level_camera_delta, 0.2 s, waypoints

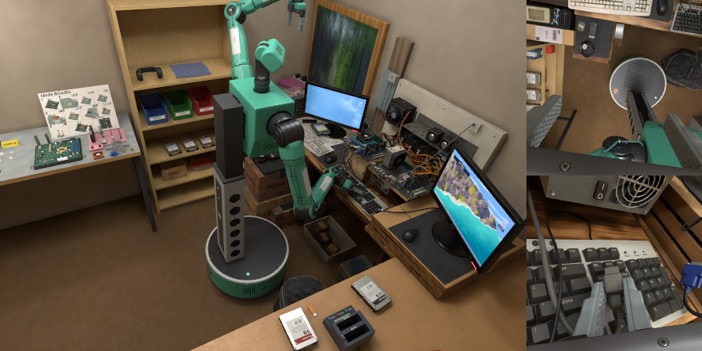R 627 1259 1404, 88 43 -20, 10 -58 -81, 19. L 194 482 1865, 0 100 0, 43 0 -90, 110. Base. Camera 2068, 3 64 77, 100 -5 0

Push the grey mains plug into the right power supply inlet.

R500500500500500500481 L500500500500500500500 B500500500
